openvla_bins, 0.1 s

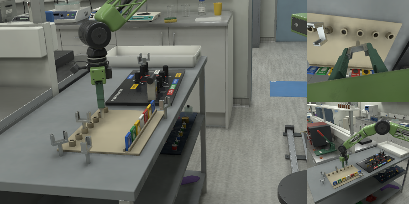R -178 9 1488, 5 95 32, -11 -31 94, 47. Base. Camera 546, -6 -95 -32

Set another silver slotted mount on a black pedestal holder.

131 114 133 128 125 127 91 128 128 128
